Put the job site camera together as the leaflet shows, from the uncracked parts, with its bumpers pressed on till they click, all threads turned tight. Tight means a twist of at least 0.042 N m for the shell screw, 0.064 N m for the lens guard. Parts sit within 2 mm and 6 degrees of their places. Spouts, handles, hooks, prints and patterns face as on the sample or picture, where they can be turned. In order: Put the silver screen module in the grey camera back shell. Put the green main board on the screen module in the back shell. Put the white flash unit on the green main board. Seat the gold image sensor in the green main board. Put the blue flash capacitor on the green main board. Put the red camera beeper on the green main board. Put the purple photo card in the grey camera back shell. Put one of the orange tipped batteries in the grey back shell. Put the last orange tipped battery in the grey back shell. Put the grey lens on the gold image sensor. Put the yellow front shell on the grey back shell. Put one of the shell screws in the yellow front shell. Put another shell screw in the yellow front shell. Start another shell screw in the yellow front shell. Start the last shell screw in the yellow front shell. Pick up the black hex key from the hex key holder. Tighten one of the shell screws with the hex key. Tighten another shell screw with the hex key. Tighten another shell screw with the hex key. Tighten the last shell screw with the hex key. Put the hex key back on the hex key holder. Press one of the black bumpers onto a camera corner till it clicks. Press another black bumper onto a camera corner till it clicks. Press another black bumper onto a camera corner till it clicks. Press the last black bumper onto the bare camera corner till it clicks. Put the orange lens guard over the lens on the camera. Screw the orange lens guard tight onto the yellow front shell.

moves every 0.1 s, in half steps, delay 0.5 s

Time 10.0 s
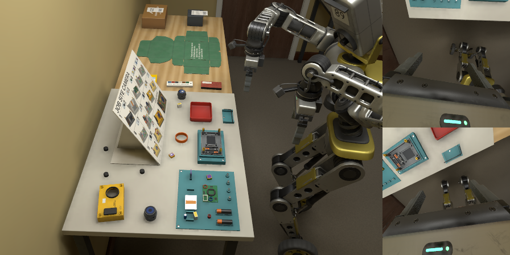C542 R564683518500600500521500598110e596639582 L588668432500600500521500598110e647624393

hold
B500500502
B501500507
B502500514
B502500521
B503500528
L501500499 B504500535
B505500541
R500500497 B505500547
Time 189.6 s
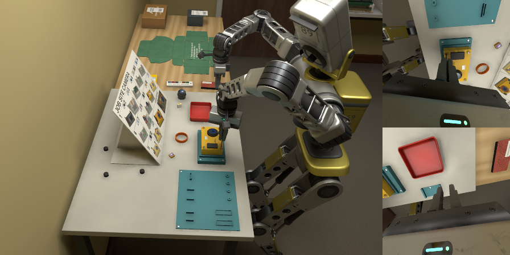C542 R538712552500600500502500600016e586656606 L539713467500600500405500530002e559613415

L500506500500618500500e488530480
L499506499501618499500
L499506499501618499500e490528485
L500506500500618500500
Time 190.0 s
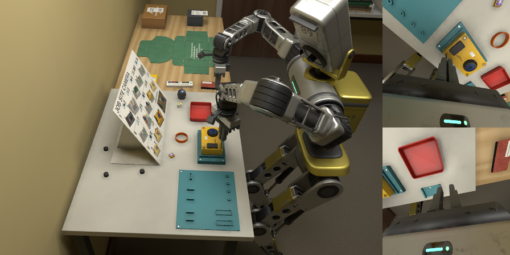C542 R538712552500600500502500600016e586656606 L539713467500600500454500589002e554621407

L500506500500618500500
L500506500500618500500e493524490
L500506500500618500500
L500506500500618500500e494520492
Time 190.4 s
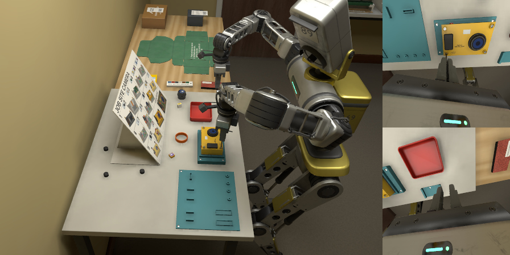C542 R538712552500600500502500600016e586656606 L539713467500600500539500592002e552628403

L500506500501618499500
L500506500501618499500e494522492
L500506500500618500500
L500506500500618500500e494518494
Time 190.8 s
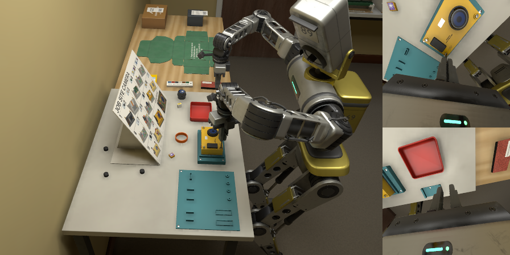C542 R538712552500600500502500600016e586656606 L539713466500600500596500529002e550633400

L501506499500618500500
L501506499500618500500
L500506500500618500500e497516494
L500506500500618500500
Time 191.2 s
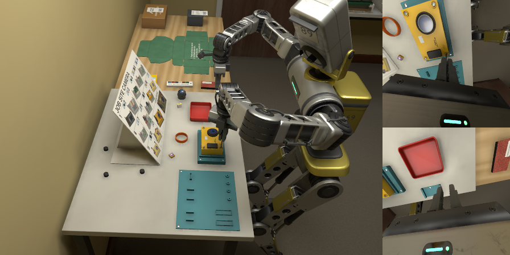C542 R538711552500600500502500600016e586656606 L538713466500600500583500445002e549637398

L500504500500616500500
L501500499500600500500e499510496
L501492499500520500500
L500486497499432499500
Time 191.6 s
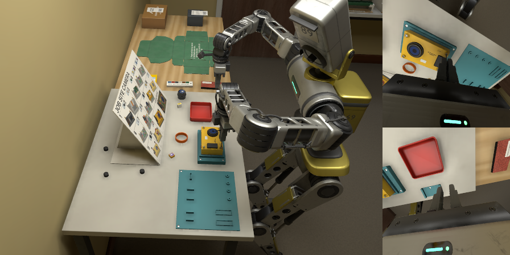C542 R538712552500600500502500600016e586656606 L538713467499600500511500401002e548641397

L499488499499390499500e504478504
L499496501500382500500e506476506
L500498500500382500500
L501500499500382500500e504482504
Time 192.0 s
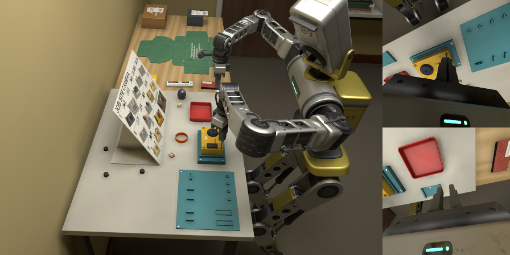C542 R538712552500600500502500600016e586656606 L538713467500600500435500424002e547643396

L501500499500382500500
L501500501500382500500e504480507
L500500500500380500500
L500500500500380500500e507478507
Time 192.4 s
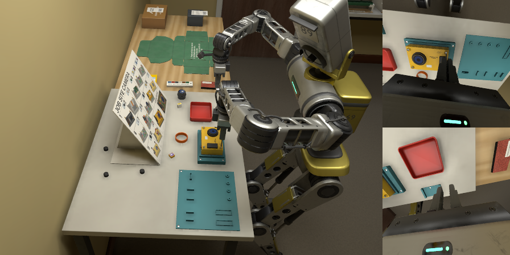C542 R538712552500600500502500600016e586656606 L538711466500600500496500400002e548640397

L501500501501382499500
L501500501501382499500e507476510
L500500500500380500500
L500500500500382500500e509474514
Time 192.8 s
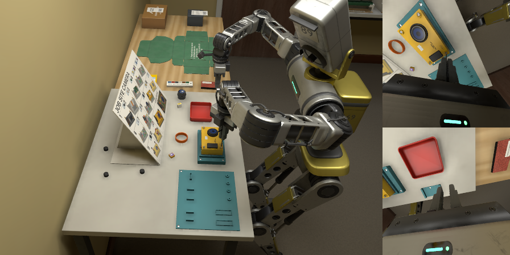C542 R538712552500600500502500600016e586656606 L539711466500600500575500434002e549636398

L500500500500382500500
L500500500500380500500e510474515
L500500500501380499500
L499500501501382499500e513470518
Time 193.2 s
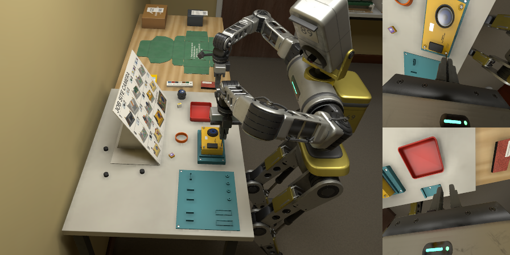C542 R538711552500600500502500600016e586656606 L539711466500600500599500517002e551631400

L499500501500382500500
L501500501500382500500e516466527
L500502500500382500500
L500504500500382500500e516470529
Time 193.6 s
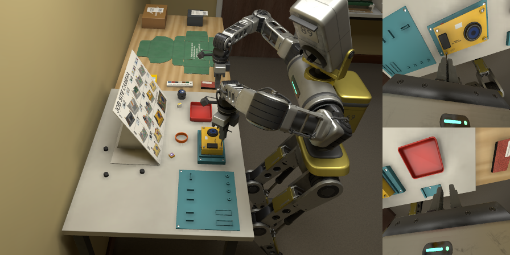C542 R538712552500600500502500600016e586656606 L539711466500600500548500588002e553625403

L500504500501382499500
L500502500501390499500e519470532
L500500500500430500500
L500500500
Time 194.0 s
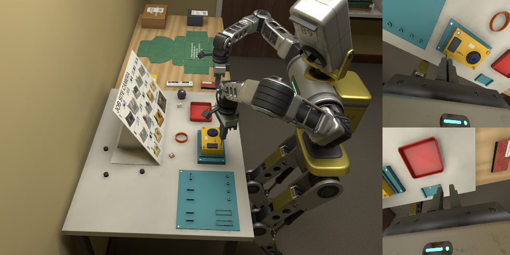C542 R538712552500600500502500600016e586656606 L539711467500600500462500592002e556619407

hold
L499500499500500500500
L500502500
L500508500
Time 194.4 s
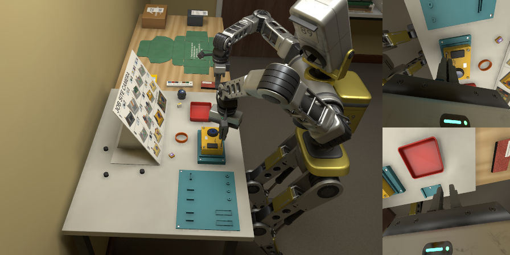C542 R538711552500600500502500600016e586656606 L539712467500600500405500531002e559612414

L500514500500502500500
L500510500500506500500
L500506500500510500500
L500506500500508500500
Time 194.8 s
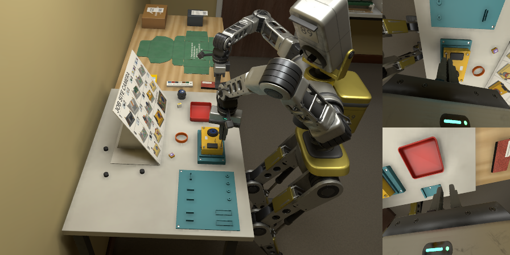C542 R538712552500600500502500600016e586656606 L539712466500600500402500520002e560611415

hold
hold
L500506500500550500500
L500506500500600500500e471546458
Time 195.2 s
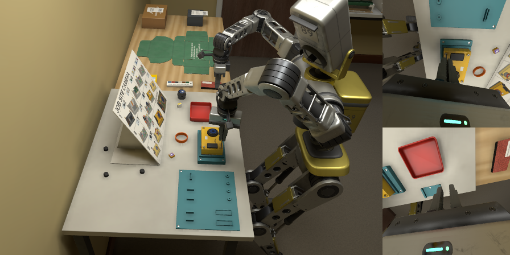C542 R538711552500600500502500600016e586656606 L539713467500600500402500521002e559612416

L500506500501616499500
L500506500501618499500
L500506500500620500500e483536475
L500506500500620500500
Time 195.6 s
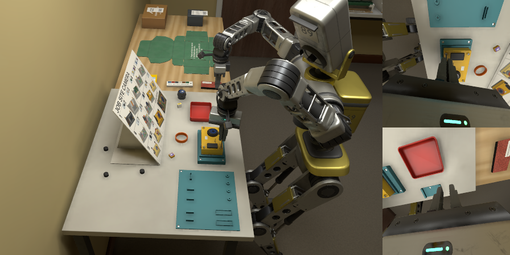C542 R538712552500600500502500600016e586656606 L539713467500600500403500525002e559612415

L499506499500618500500e488530480
L499506499501618499500
L499506499500620500500e490528485
L500506500500620500500
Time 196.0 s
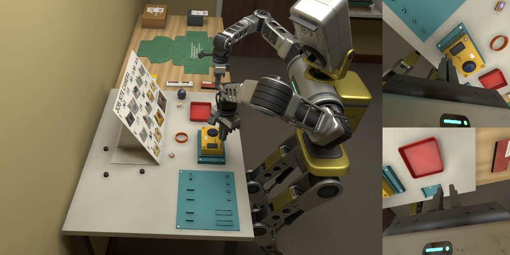C542 R538712552500600500502500600016e586656606 L539713467500600500450500586002e554621407

L500506500500618500500e491524489
L499506499500618500500
L499506499500620500500e493524487
L499506499500620500500
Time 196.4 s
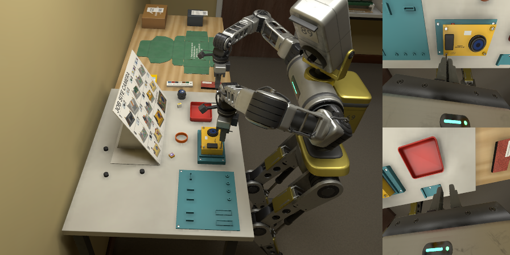C542 R538712552500600500502500600016e586656606 L539713467500600500535500594002e552627403

L500506500500618500500e494520492
L500506500500618500500
L500506500500620500500e494520494
L500506500500620500500
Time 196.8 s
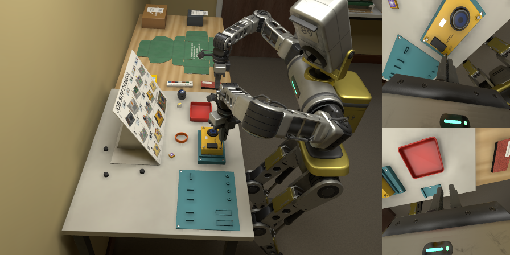C542 R538711552500600500502500600016e586656606 L539713466500600500595500532002e550632400

L500506500500618500500e496518493
L500506500500618500500
L500506500500620500500e496518496
L500506500500620500500
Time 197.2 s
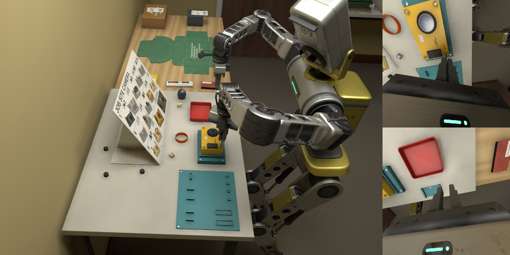C542 R538712552500600500502500600016e586656606 L539713466500600500585500447002e549637398

L500504500500618500500e497516494
L499500499500602500500
L499492499500522500500
L500486497500432500500e506482500
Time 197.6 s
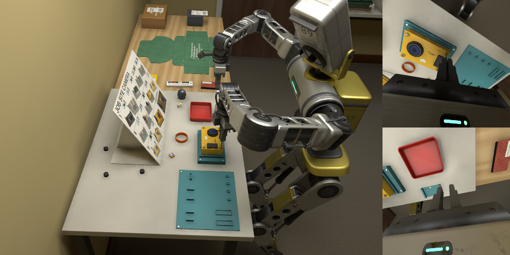C542 R538712552500600500502500600016e586656606 L538714467499600500513500401002e548640397

L501488499500390500500e507474504
L500496500500382500500e504480507
L500500500500382497500
L500498500500382500500e504482504
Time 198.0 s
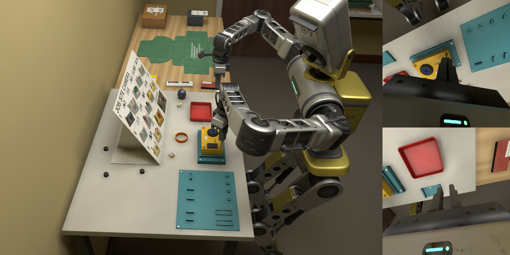C542 R538712552500600500502500600016e586656606 L538714467500600500435500424002e547643396

L500500500500380500500
L500500500500380500500e506478508
L500500500500382500500
L501500501500382500500e506478508
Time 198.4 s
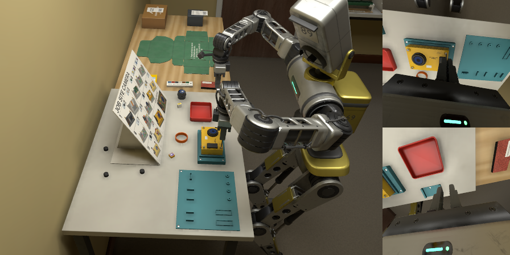C542 R538712552500600500502500600016e586656606 L539712466500600500496500400002e548640397

L503500500501382499500
L500500500500382500500e507476510
L500500500500380500500
L499500501500380500500e509474514
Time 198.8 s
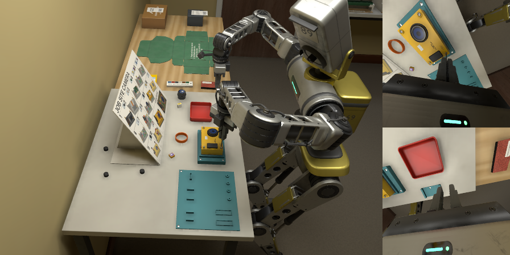C542 R538712552500600500502500600016e586656606 L539711466500600500568500427002e549636398

L500500500501382499500
L500500500501382499500e510472515
L501500501500382500500
L500498500500380500500e513468521
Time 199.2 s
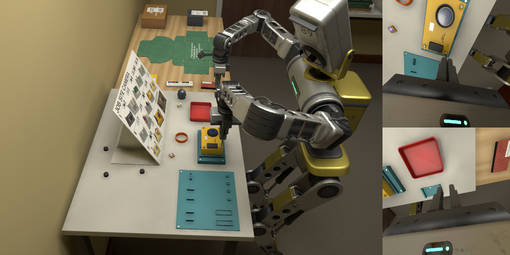C542 R538711552500600500502500600016e586656606 L539712466500600500598500517002e551631400

L500500500501380499500
L500500500500382500500e516470524
L500502500500382500500
L499504501500382500500e516468532
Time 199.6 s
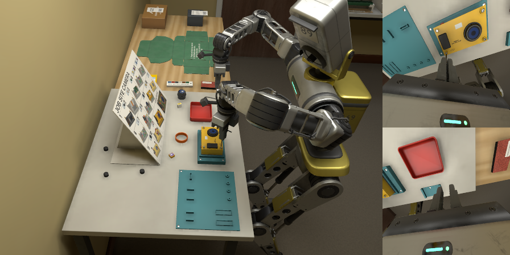C542 R538712552500600500502500600016e586656606 L539712466500600500557500582002e553625403

L500506500501382499500
L500504500500390500500e519470535
L500500500500430500500
hold
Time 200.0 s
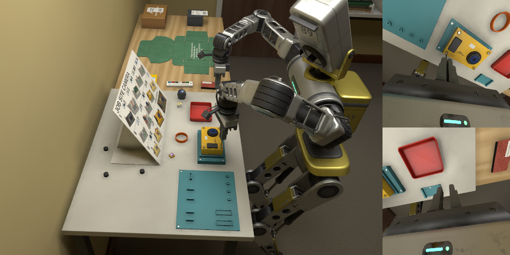C542 R538712551500600500502500600016e586656606 L539712466500600500461500592002e556619407

L500500500
hold
hold
hold
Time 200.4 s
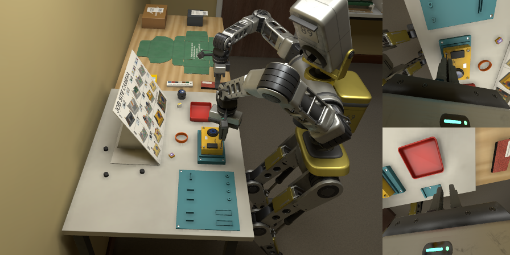C542 R538712552500600500502500600016e586656606 L539713466500600500405500530002e559612414

L500502500
L500508500
L500514500
L500510500499504499500
L500506500499510499500
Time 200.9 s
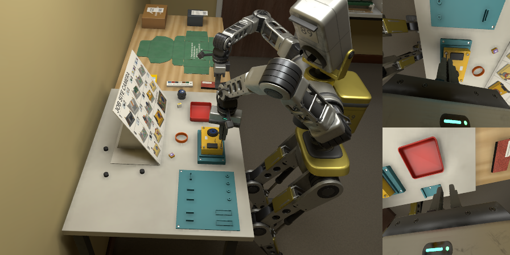C542 R538712552500600500502500600016e586656606 L539712467500600500402500519002e560611415

L500506500501508499500
hold
hold
hold
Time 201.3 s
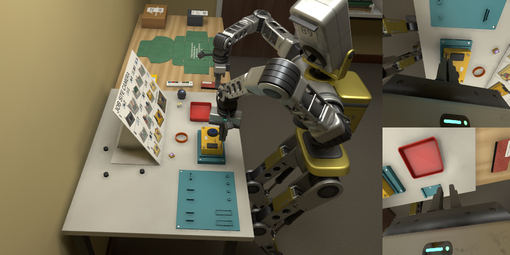C542 R538711552500600500502500600016e586656606 L539714467500600500402500520002e560612416

L501506499500550500500
L501508499500600500500e474542461
L501508499500616500500
L500506500500618500500
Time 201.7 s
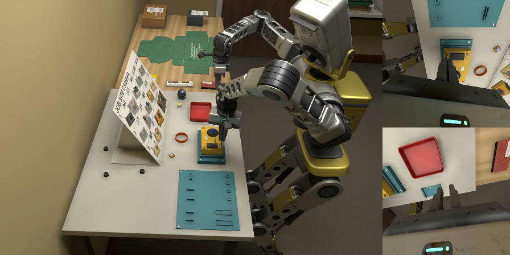C542 R538712552500600500502500600016e586656606 L539714467501600500403500524002e559612415

L500506500500618500500e481536473
L499506499501618499500
L500506497501618499500e487530479
L501506499500618500500
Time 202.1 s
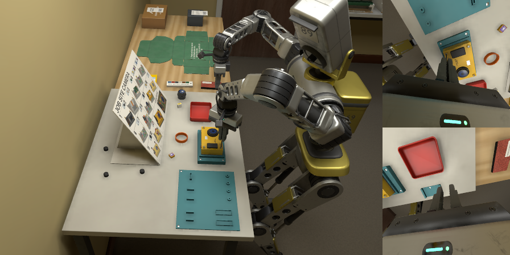C542 R538712552500600500502500600016e586656606 L539714467500600500424500565002e557616411

L500506500500620500500
L500506500500620500500e491528486
L500506500500618500500
L500506500500618500500e493524490
